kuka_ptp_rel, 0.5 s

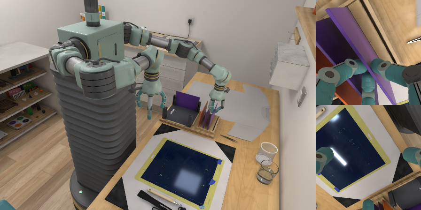R joints 101 34 -95 124 130 -103 9, 395 -118 1079, 0 0 -100, -38 92 0, 99, tips 0 -58 147, 50 28 147, -50 29 147. L joints 77 32 -95 52 113 -87 -134, 621 315 881, 0 0 -100, 100 -2 0, 7, tips 0 12 147, 8 -5 147, -11 -7 146. Torso joints 453. Base. Camera 725 -817 1616, -32 77 -56, 91 42 5

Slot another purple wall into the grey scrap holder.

R: PTP_REL {A1 0.57, A2 0.01, A3 0.11, A4 -0.02, A5 0.68, A6 -0.13, A7 0.01}
R: GRIP(99.5)
L: PTP_REL {A1 7.36, A2 2.70, A3 -3.65, A4 6.25, A5 5.66, A6 -4.62, A7 4.77}
L: GRIP(37.9)
L: SET_thumb({thumb_x 0.0, thumb_y -31.6, thumb_z -22.8})
L: SET_index({index_x -34.1, index_y 19.1, index_z -37.0})
L: SET_middle({middle_x 36.4, middle_y 21.2, middle_z -34.1})
SET_torso({t1 -3.8})
